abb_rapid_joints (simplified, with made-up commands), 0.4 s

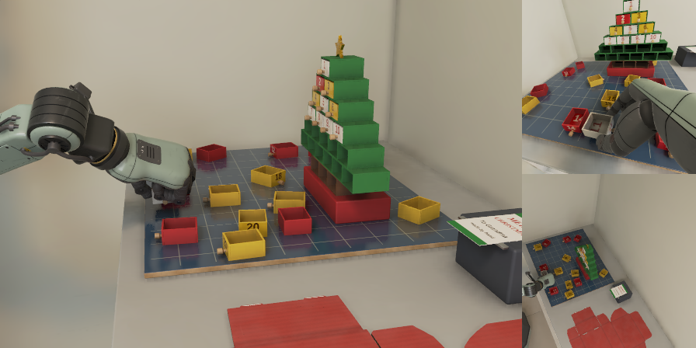R joints 34 -4 116 48 -88 -6, 499 -41 49, 6 64 -76, 100 -9 0, 22, tips 19 27 149, 20 85 150, 8 52 85, -13 49 75. Torso joints 636. Base. Camera 461 -938 363, 22 93 -31, 97 -23 -1
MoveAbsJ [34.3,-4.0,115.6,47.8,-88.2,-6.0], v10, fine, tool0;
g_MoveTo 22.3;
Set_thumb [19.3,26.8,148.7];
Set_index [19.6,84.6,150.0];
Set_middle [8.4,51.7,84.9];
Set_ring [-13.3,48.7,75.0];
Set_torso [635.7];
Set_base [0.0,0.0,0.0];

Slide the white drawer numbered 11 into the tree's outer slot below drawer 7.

MoveAbsJ [24.7,-6.5,123.3,34.7,-74.4,18.4], v200, fine, tool0;
g_MoveTo 7.2;
Set_thumb [20.3,37.2,146.6];
Set_index [20.8,73.9,148.1];
Set_middle [8.4,51.7,78.9];
Set_ring [-13.3,49.8,70.6];
